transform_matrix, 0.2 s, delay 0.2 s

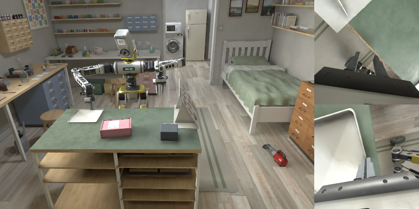R 408 -335 840, 1 -1 -100, -100 6 -1, 3. L 368 292 961, 26 0 -97, 49 -86 13, 41. Base. Camera 2218 257 1704, -91 0 -42, 2 100 -3
right matrix: -0.059 -0.998 0.006 0.408 -0.998 0.059 -0.009 -0.335 0.008 -0.007 -1.000 0.840; gripper: 0.003
left matrix: 0.835 0.486 0.258 0.368 0.504 -0.864 -0.003 0.292 0.221 0.132 -0.966 0.961; gripper: 0.041
base: 0.000 0.000 0.000

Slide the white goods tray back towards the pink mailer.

right matrix: -0.059 -0.998 0.004 0.424 -0.998 0.059 0.000 -0.270 0.000 -0.004 -1.000 0.837; gripper: 0.000
left matrix: 0.835 0.486 0.257 0.368 0.504 -0.864 -0.003 0.292 0.220 0.132 -0.966 0.961
